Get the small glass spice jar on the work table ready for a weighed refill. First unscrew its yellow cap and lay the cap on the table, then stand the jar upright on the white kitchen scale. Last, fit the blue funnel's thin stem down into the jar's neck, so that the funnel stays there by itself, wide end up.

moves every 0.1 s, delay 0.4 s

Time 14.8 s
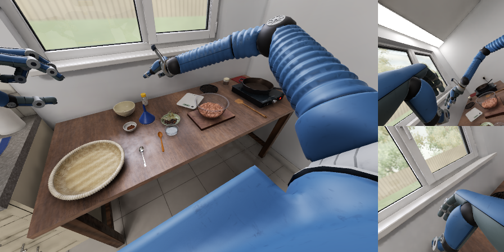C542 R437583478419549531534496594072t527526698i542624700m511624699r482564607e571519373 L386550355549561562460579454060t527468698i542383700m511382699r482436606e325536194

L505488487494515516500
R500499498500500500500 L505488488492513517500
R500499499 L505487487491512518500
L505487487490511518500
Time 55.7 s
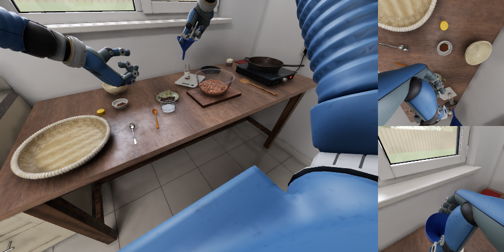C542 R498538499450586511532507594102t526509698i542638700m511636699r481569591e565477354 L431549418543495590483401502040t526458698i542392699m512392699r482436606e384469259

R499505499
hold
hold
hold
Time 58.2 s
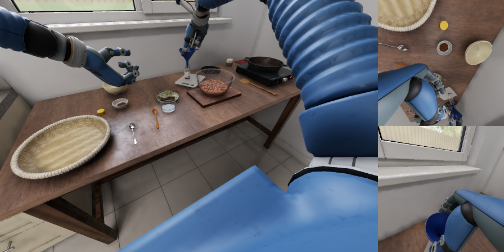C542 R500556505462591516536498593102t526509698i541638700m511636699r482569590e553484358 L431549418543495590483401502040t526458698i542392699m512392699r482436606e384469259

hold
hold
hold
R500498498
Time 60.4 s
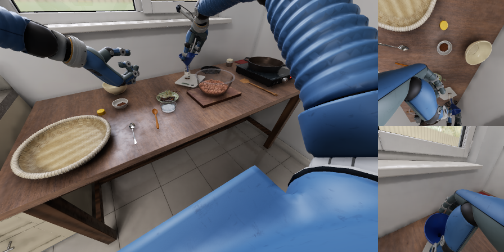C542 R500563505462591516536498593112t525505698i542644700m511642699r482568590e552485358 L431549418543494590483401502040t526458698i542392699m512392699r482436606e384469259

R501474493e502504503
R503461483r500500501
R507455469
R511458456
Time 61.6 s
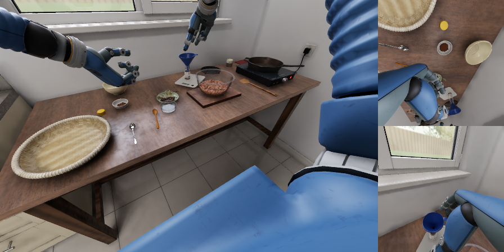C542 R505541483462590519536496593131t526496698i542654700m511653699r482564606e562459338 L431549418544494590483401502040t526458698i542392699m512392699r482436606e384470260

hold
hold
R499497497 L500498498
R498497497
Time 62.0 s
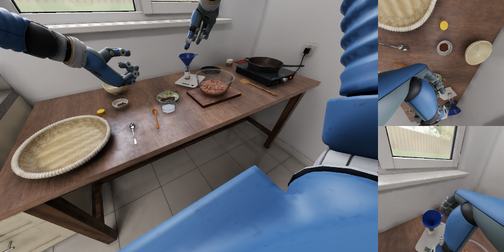C542 R507539479462591517536498593131t526496698i542654700m511653699r482564606e563457334 L431549418544495590483401502040t526458698i542392699m512392699r482436606e384470260

R498497497
hold
hold
hold
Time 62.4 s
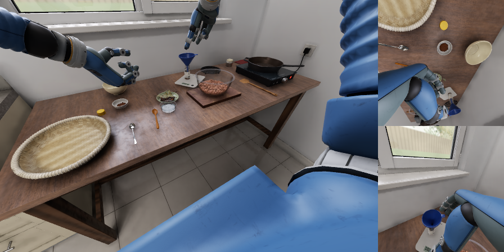C542 R507539478462591516536498593131t526496698i542654700m511653699r482564606e563457335 L431549418543494590483401502040t526458698i542392699m512392699r482436606e384469260

hold
hold
hold
hold
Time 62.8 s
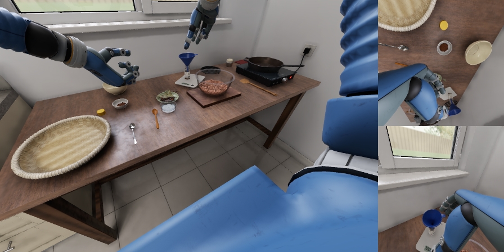C542 R506539478462591516536498593131t526496698i542654700m511653699r482564606e563457334 L431549418543494590483401502040t526458698i542392699m512392699r482436606e384470260

hold
hold
hold
hold
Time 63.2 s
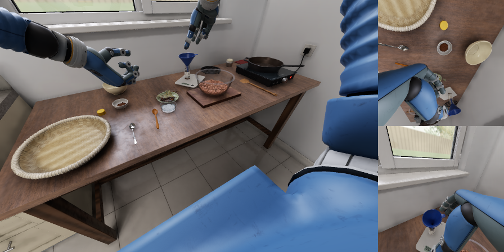C542 R506539478462591516536498593131t526496698i542654700m511653699r482564606e563457334 L431549418543494590483401502040t526458698i542392699m512392699r482436606e384470260

hold
hold
hold
hold
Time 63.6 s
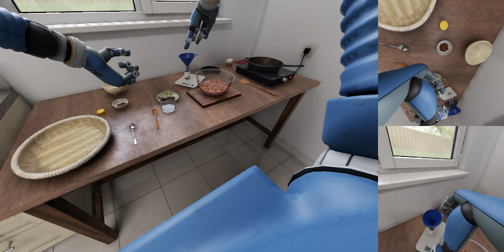C542 R506539478462591516536498593131t526496698i542654700m511653699r482564606e563457334 L431549418543494590483401502040t526458698i542392699m512392699r482436606e384470260

done
